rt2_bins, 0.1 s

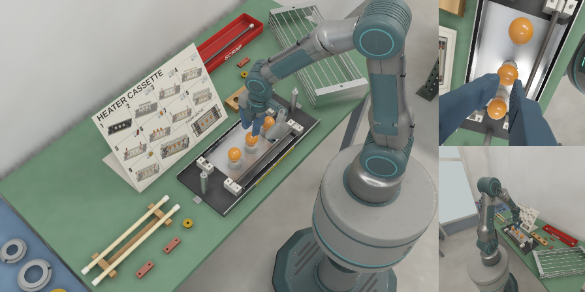R 400 123 125, 3 0 -100, -100 -2 -3, 21. Base. Camera -171 858 1347, 41 -41 -82, -72 -69 -2

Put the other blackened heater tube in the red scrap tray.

0 115 137 121 128 129 128 197 128 128 128
